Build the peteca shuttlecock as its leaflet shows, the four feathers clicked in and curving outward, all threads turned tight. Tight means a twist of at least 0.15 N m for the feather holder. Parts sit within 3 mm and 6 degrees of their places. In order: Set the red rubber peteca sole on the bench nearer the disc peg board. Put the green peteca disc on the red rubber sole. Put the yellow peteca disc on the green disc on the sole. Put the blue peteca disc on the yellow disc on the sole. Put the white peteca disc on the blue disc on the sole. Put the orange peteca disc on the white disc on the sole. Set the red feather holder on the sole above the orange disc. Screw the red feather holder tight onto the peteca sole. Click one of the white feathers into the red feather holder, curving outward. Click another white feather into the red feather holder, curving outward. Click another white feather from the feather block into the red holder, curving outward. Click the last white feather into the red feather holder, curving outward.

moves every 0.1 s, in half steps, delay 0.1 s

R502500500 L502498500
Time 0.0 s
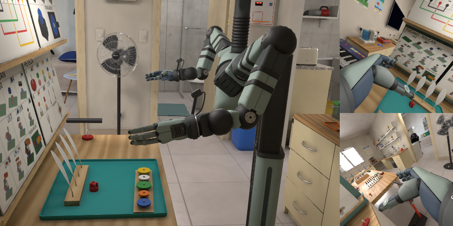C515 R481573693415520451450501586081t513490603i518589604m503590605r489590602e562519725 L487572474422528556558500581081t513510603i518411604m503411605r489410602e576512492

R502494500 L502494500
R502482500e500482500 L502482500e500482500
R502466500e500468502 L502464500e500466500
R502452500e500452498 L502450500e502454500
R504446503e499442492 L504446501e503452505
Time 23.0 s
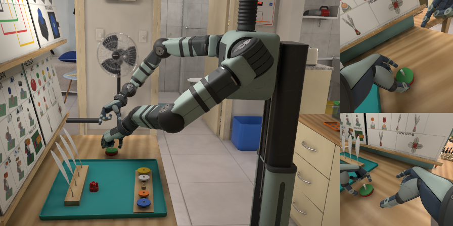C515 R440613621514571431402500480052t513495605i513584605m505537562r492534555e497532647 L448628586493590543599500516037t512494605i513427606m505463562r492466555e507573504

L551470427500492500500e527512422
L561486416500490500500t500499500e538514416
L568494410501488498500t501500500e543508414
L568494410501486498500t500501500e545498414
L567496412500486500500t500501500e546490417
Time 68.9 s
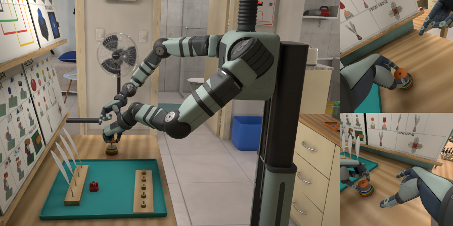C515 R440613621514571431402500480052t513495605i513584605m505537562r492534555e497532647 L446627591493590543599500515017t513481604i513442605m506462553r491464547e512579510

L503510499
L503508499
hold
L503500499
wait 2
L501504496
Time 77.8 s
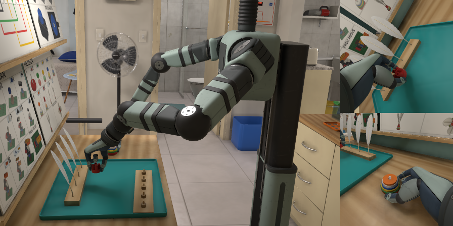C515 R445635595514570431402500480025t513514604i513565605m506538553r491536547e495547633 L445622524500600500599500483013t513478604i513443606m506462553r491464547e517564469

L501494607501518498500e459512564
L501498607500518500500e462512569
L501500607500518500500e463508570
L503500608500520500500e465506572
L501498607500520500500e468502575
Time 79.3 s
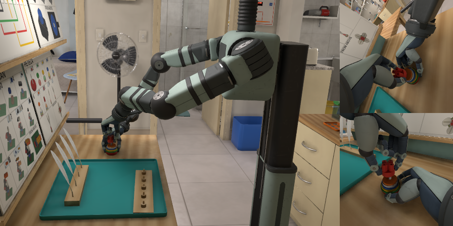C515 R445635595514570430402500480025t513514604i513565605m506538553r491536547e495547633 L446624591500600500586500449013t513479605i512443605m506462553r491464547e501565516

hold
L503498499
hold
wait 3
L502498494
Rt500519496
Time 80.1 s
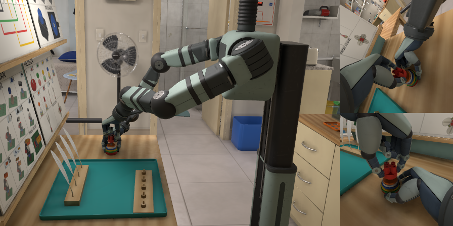C515 R445635595514570430402500480025t514514604i512565605m506538553r491537547e495547633 L446624592500600500586500450013t513479605i512443605m506462553r491464547e501565517

hold
hold
hold
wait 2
L503500499
L501502498
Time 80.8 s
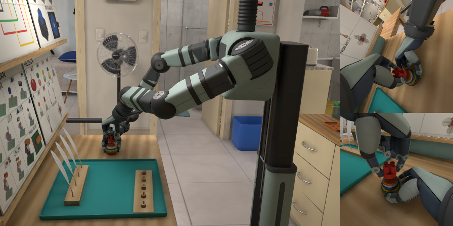C515 R445635595514570430402500480025t513514604i512565605m506538553r491537547e495547634 L446624592500600500586500450013t513479605i512443605m506462553r491464547e501565517

L501504498499500502500t500486496
L501506498
L503506499
L503508499
hold
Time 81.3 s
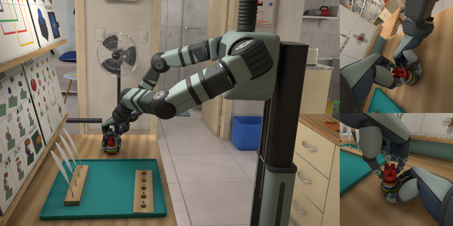C515 R445635595514570430402500480025t513514604i512565605m506538553r491537547e495547634 L446625592499600499586500450013t512478604i512443605m506462553r491464547e501565517

hold
Rt500519496
hold
hold
hold
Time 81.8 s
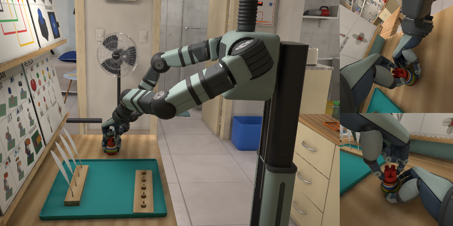C515 R445635595514570430402500480025t513514604i512565605m506538553r491537547e495547633 L446626592499600500586500450013t512478604i512443605m506462553r491464547e501565518

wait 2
Lt501496499i501504499m500500501r500500501
Lt500504500i500496500m500500502
Lt500504500i500495500r500501502
Lm500500502r500501502
Lm500500502
Lr500500502
Lt500499500i500502500m500500502
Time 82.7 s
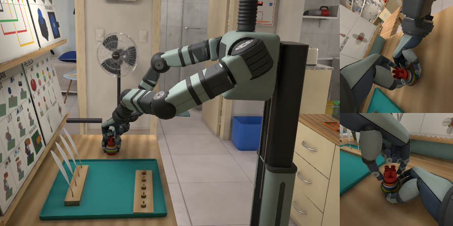C515 R445635595514570430402500480025t512514604i512565605m506538553r491537547e495547633 L446626592499600500586500450020t512483604i512438605m506462556r491465550e501565518

Lt500495499i500505499
Lt501490499i501511499r500500501
Lt501487498i502513498
Lt498489498
Lm500500501
Lt497489498i503511497
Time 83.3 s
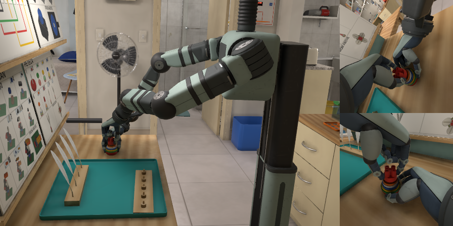C515 R445635595514570430402500480024t512514604i512565605m506538553r491537547e495547634 L446626592499600500586500450014t512479604i513443606m506462557r491465551e501565518

Lt497488498i504512497
Lt497487498i505512497
Lt497486498i504513497
Lt498486498i502513497
Lt500486498i501513497r500500501
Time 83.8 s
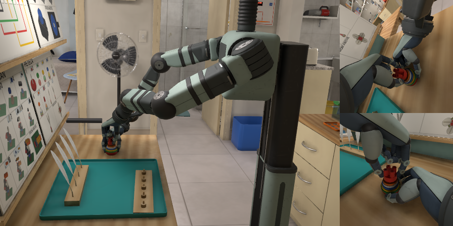C515 R445635595514570430402500480024t512514604i512565605m506538553r491537547e495547633 L446626592499600500586500450011t504477605i520445606m506462558r491465551e501565518

Lt501486499i499513497
Lt497498500i503502500
Lt496501500i504499500
Lt496502500
Lt500504500i499496500
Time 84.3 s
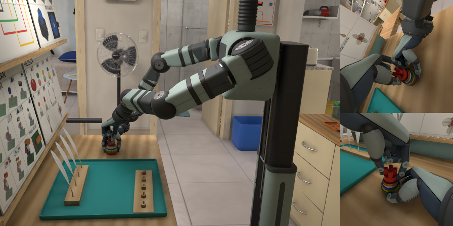C515 R445635595514570430402500480024t512514604i512565605m506538553r491537547e495547633 L446626592499600500586500450007t497474605i527447606m506462558r491465552e501565518

Lt508506500i493493500
Lt513507500i487492500
Lt514506499i487495499
Lt509501499i492501499
Lt505493499i497508499
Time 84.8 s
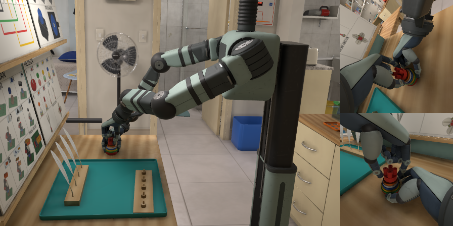C515 R445635595514570430402500480024t512514604i512565605m506538553r491537547e495547634 L446626592499600500586500450018t509482604i514439605m506462558r491465552e501565518

Lt502488498i500512498
Lt499488498i501512498
Lt498489498i502511498
Lt498489498i503511498
Lt498488498i504511497
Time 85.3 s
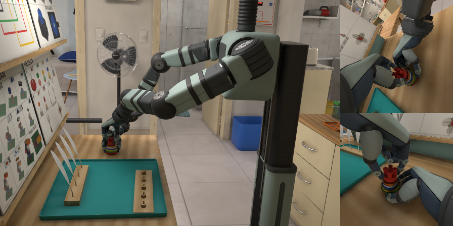C515 R445635595514570430402500480024t512514604i512565605m506538553r491537547e495547634 L446626592499600500586500450013t510479604i513443606m506462558r491465552e501565518

Lt497487498i504512497
Lt497487498i504512497
Lt498486498i503513497
Lt499486498i502513497
Lt501486499i500513497
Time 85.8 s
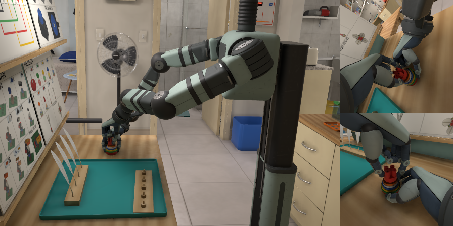C515 R445635595514570430402500480024t512514604i512565605m506538553r491537547e495547633 L446626592499600500586500450010t503476605i521445606m506462558r491465552e501565518

Lt497497500i503503500
Lt496499500i503500500
Lt496501499i504499499
L503500497t498503500i501497500
Lt505506500i496494500
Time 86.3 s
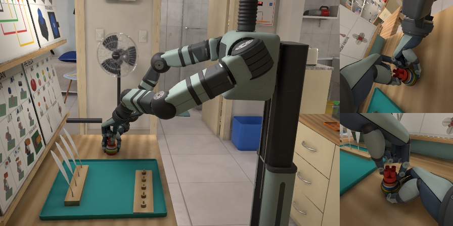C515 R445635595514570430402500480024t512514604i512565605m506538553r491537547e495547633 L446626592499600500586500450006t496474604i528447605m506462558r491465552e501565517

Lt511508500i489492500
Lt514507500i486494500
Lt511503499i490498499
Lt506496499i495505499
Lt503490498i499511498
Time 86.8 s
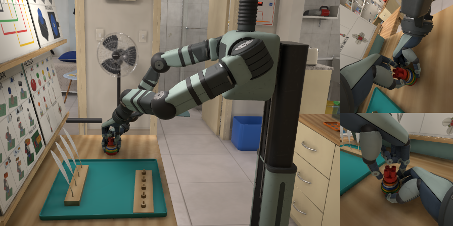C515 R445635595514570430402500480024t512514604i512565605m506538553r491537547e495547634 L446626592499600500586500450018t510482605i514439606m506462558r491465552e501565517

Lt501488498i500513498
Lt499489498i502512498
Lt498489498
Lt498489498i504511497
Lt497488498i504512497
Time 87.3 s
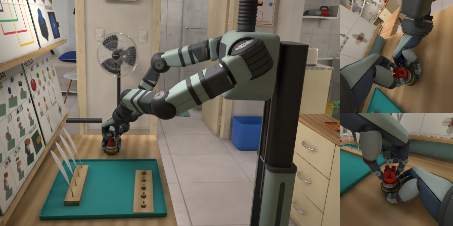C515 R445635595514570430402500480024t512514604i512565605m506538553r491537547e495547633 L446626592499600500586500450013t510478604i513443606m506462558r491465552e501565517

Lt496487498i504513497
Lt497486498i503513497
Lt498486498i502514497
Lt500486499i501514497
hold
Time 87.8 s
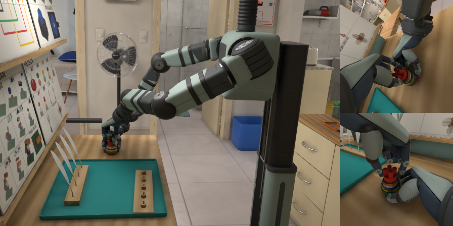C515 R445635595514570430402500480024t512514604i512565605m506538553r491537547e495547633 L446626592499600500586500450009t502475604i522446606m506462558r491465552e501565517

Lt497498500i503502500
Lt496501499i504499499
Lt497502499
Lt502505500i498496500
Lt508508500i491493500
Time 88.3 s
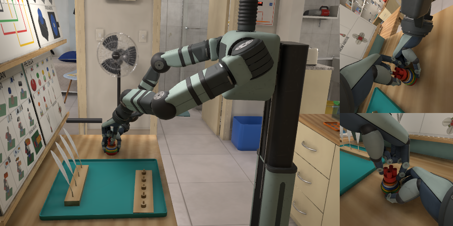C515 R445635595514570430402500480025t512514604i512565605m506538553r491537547e495547633 L446626592499600500586500450007t496474604i528447605m506462558r491465552e501565517

Lt513508500i486493500
Lt513504500i488496500
Lt508499499i493502499
Lt504492499i498509499
Lt502488498i501513498
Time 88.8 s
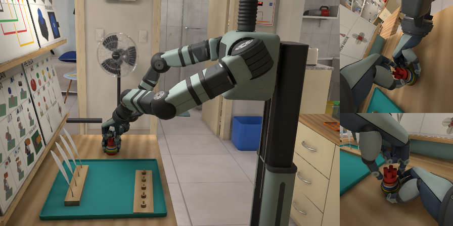C515 R445635595514570430402500480024t512514604i512565605m506538553r491537547e495547634 L446626592499600500586500450017t511481604i513440606m506462558r491465552e501565517

Lt499489498i502512498
Lt498489498
Lt498489498i503512497
Lt497488498i503512497
Lt497488498i504513497
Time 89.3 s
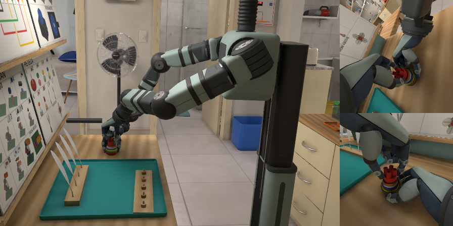C515 R445635595514570430402500480025t512514604i512565605m506538553r491537547e495547634 L446626592499600500586500450013t509478604i515443606m506462558r491465552e501565517

Lt497487498i503513497
Lt498486498i503514496
Lt499486499i501514497
Lt501486499i500514497
Lt497497500i502503500
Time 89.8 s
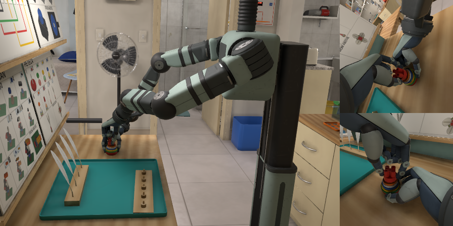C515 R445635595514570430402500480024t512514604i512565605m506538553r491537547e495547633 L446626592499600500586500450007t500474605i524447606m506462558r491465552e501565517

Lt496500499i503500499
Lt496502499i503499499
L501500498t500504500i501497500
Lt506507500i495494500
L503498499t512508500i488493500
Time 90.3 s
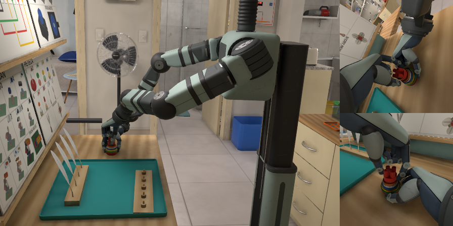C515 R445635595514570430402500480024t512514604i512565605m506538553r491537547e495547633 L446626592499600500586500450009t496476604i528445606m506462558r491465552e501565517

Lt514506500i486494500
Lt510501500i491499500
Lt505495499i496506499
Lt502489498i499512498
Lt502488498i501512498
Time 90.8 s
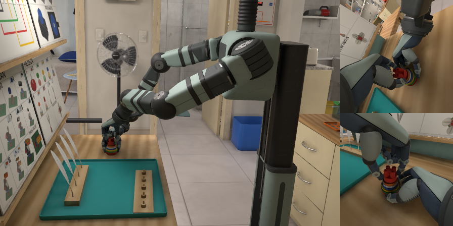C515 R445635595514570430402500480024t512514604i512565605m506538553r491537547e495547634 L446626592499600500586500450015t511480604i513442605m506462558r491465552e501565517

Lt499489498i502512498
Lt498489498
Lt497489498i503512497
Lt497488498i504512497
Lt497487498i505513497
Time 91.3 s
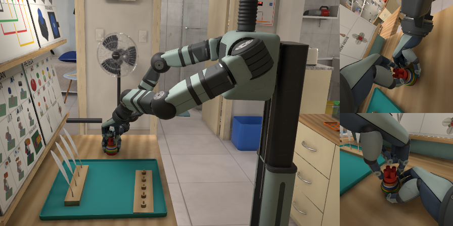C515 R445635595514570430402500480024t512514604i512565605m506538553r491537547e495547633 L446626592499600500586500450013t509478604i515443606m506462558r491465552e501565517

Lt497486498i504513497
Lt498485498i502514496
Li500514496
Lt502486499
Lt496499500i503502500
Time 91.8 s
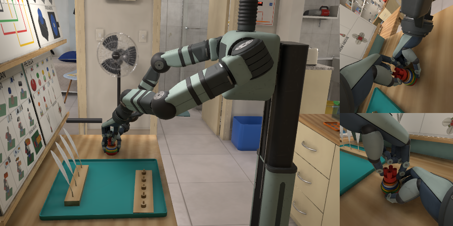C515 R445635595514570430402500480024t512514604i512565605m506538553r491537547e495547633 L446626592499600500586500450006t499473604i525447606m506462558r491465552e501565518

Lt495501500i504499500
Lt497503500i502498500
Lt503505500i497495500
Lt510507500i490493500
Lt515507500i487494500
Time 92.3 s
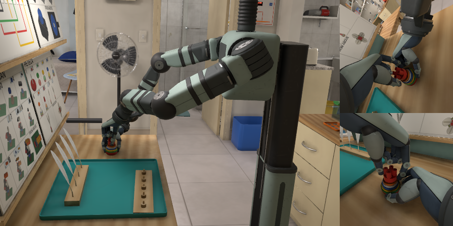C515 R445635595514570430402500480025t512514604i512565605m506538553r491537547e495547633 L446626592499600500586500450011t498477605i526444606m506462558r491465552e501565517

L503498499t512504499i489498499
Lt507497499i494504499
Lt503491498i498510498
Lt502488498i501512498
Lt499489498i502512498
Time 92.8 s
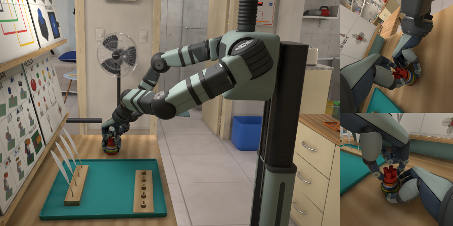C515 R445635595514570430402500480024t512514604i512565605m506538553r491537547e495547634 L446626592499600500586500450014t511479604i513443605m506462558r491465552e501565518

Lt498489498
Lt498489498i503511497
Lt497488498i504512497
Lt497487498i504512497
Lt497486498i504513497
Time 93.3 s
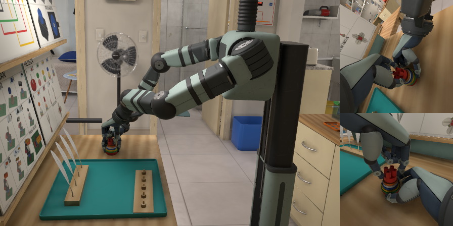C515 R445635595514570430402500480024t512514604i512565605m506538553r491537547e495547633 L446626592499600500586500450013t507478604i517443606m506462558r491465552e501565518

Lt498485498i502514497
Li501514497
Lt501486499
Lt497497500i503503499
Lt496500500i504500500
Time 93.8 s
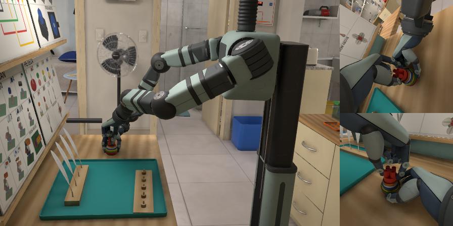C515 R445635595514570430402500480024t512514604i512565605m506538553r491537547e495547633 L446626592499600500586500450006t498473605i525448606m506462558r491465552e501565518

Lt496502500i503499500
Lt501504500i499496500
Lt507507500i493493500
Lt513508500i487492500
Lt513506500i487495500
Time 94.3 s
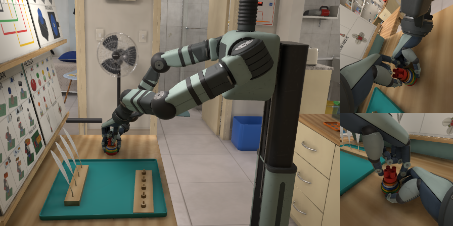C515 R445635595514570430402500480024t512514604i512565605m506538553r491537547e495547633 L446626592499600500586500450013t501478605i523442606m506462558r491465552e501565518

Lt509500499i492501499
Lt505493499i497508499
Lt502488498i500512498
Lt499488498i501512498
Li502512497
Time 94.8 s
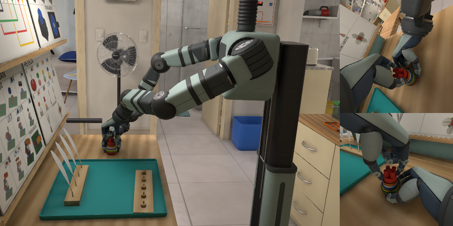C515 R445635595514570430402500480024t512514604i512565605m506538553r491537547e495547634 L446626592499600500586500450014t511479604i513442606m506462558r491465552e501565518

Lt498489498i503512497
Lt498488498i504512497
Lt497487498i504512497
Lt497487498i504513497
Lt498486498i503514497
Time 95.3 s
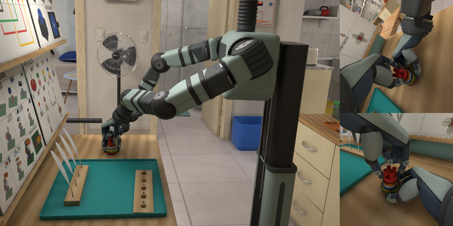C515 R445635595514570430402500480024t512514604i512565605m506538553r491537547e495547633 L446626592499600500586500450012t505477605i519444606m506462558r491465552e501565518

Lt499485498i502514497
Li500514496
Lt497497500i502504500
Lt496500500i503501500
Lt495501500i503499500
